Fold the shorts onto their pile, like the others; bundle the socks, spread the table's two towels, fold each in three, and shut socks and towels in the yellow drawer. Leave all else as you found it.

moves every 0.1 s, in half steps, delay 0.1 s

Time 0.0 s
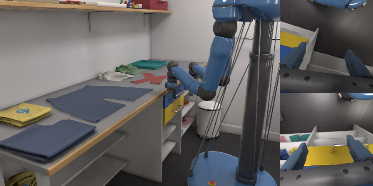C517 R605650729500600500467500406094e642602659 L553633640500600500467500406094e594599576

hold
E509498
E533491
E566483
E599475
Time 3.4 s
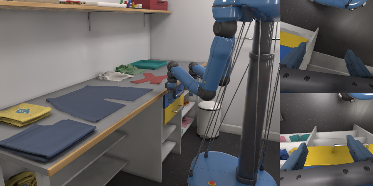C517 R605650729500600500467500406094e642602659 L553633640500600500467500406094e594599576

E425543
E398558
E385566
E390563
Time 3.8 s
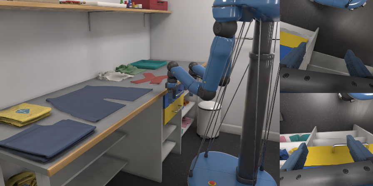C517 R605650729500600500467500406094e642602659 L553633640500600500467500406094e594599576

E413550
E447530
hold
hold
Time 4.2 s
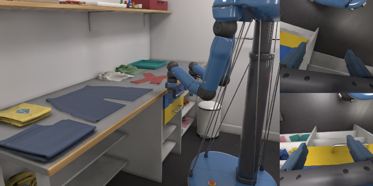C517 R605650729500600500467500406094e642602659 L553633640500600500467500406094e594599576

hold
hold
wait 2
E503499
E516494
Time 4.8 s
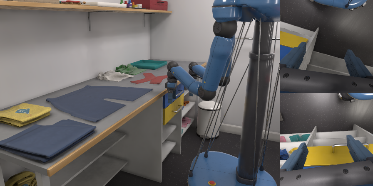C517 R605650729500600500467500406094e642602659 L553633640500600500467500406094e594599576

E541484
E571471
E602459
E627449
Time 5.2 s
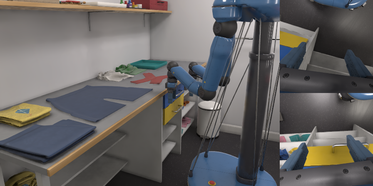C517 R605650729500600500467500406094e642602659 L553633640500600500467500406094e594599576

E646442
E656438
E657437
E649440
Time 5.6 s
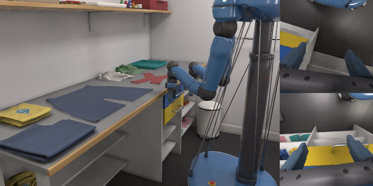C517 R605650729500600500467500406094e642602659 L553633640500600500467500406094e594599576

E632447
E607457
E577470
E544483
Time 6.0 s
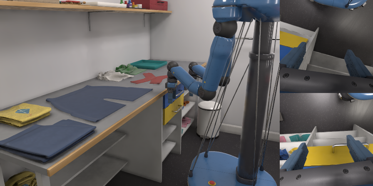C517 R605650729500600500467500406094e642602659 L553633640500600500467500406094e594599576

hold
hold
hold
hold
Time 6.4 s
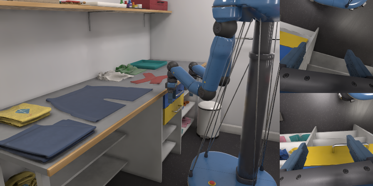C517 R605650729500600500467500406094e642602659 L553633640500600500467500406094e594599576

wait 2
R495488498501500506500 L495492493504502505500
R490476496503500512497 L487484486509506511497
R482460493504500520500 L482474477515510520500
R476446489505500526495 L477462471517512525495
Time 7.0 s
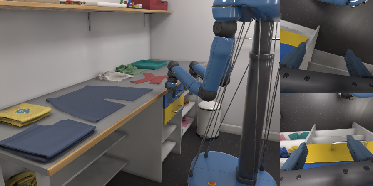C517 R603646729494600501467499406094e643602657 L551630638494600505464503407094e597600571

R472436486508498529500 L473452468518510527500
R470432485508496529500 L469448468517510530500
R468428481508492529500 L468444466515510530500
R467426479508492529494 L465440463512508532494
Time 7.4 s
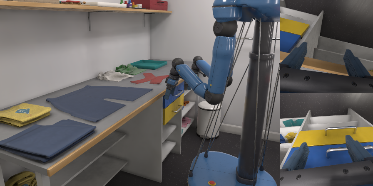C517 R597632726472596507469498405089e645601652 L544620631474595520455506411089e603602562

R467422475510490528500 L460436458510504535500
R469422472510490528496 L456434453510500533496
R474438474508490523500 L446444445507492527500
R475458478504490514496 L435460441503484523496
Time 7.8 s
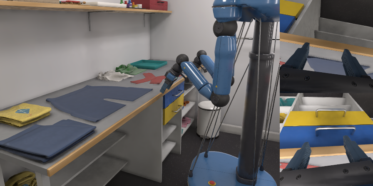C517 R590615720452587511476499403079e646601649 L535606621453584528452502412079e608602556

R459474474501486508500 L421478447503478516500
R439484465500482504497 L411492455502474510497
R427490455500478500500 L408500463500474504500
R421490447500476500500 L410504469500478500500
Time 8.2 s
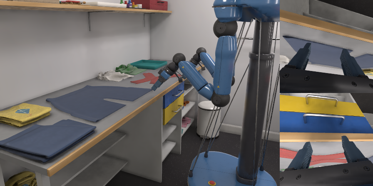C517 R579610713447584506488500401072e646601652 L518602610441578521467500406072e603602559

R419490439498476501500 L414504472500480500500
R424492435498476501497 L418504476500480500497
R427494431499476498500 L423504477499482498500
R430494428499478498500 L426504475499484498500
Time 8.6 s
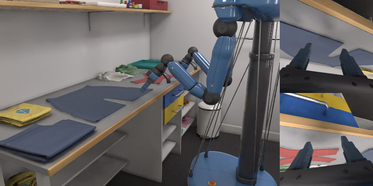C517 R562608700447585496506499400069e643602659 L499602604438578511482500402069e591600566

R435494424499478498500 L428502474501484497500
R438496422499478498497 L430502473500484496497
R443496418502480499500 L434500474500484496500
R449496415502482499500 L436500473501486497500
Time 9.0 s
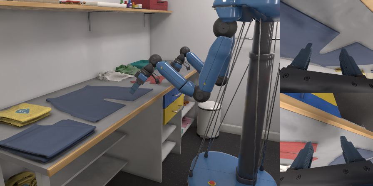C517 R548607683450586488523499403066e636601662 L483603599440580504494500400066e579597569

R454494413501482497500 L437498470501486497500
R457496410501482497500 L441498469500486496500
R461496408501482497500 L444496470500486496500
R465496408502484499497 L445496469500486496497
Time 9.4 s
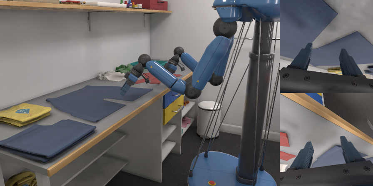C517 R537606663454587483536501407066e628601662 L469603592443582498505501400066e568592570

R471494406502484499500 L447494468500488496500
R476494404502484499500 L449494467500488496500
R480494402504484498500 L453494466500488496500
R486494402504486498500 L455492465502488495500
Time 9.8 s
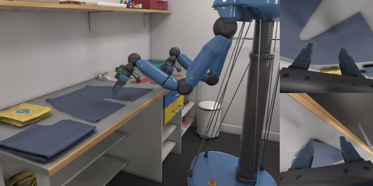C517 R531605645456588480545502411063e622600659 L458602586446584493514501401063e560588571

R491494402504486498500 L456492464501488493500
R495494402504486500500 L458490463499488494500
R501492402503486501500 L463490464500486496497
R506492402503486501497 L465488465502488495500
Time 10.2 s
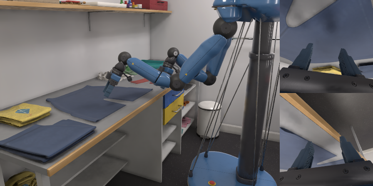C517 R529604621460589479556505417063e615597651 L447601577451587488524500403063e547580569

R510490402504488500500 L466488462502488495500
R514490405504488500500 L469488463502488495500
R513494425503490501500 L477490471500490496500
R510496448503494501500 L484492478499494498500
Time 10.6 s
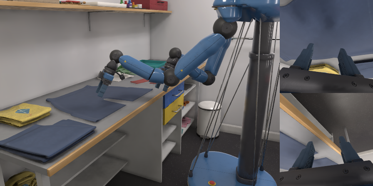C517 R531602599461590478563508423060e611595643 L440598569456589485533501406060e540573567

R506496473 L492496491499498498500
hold
hold
hold
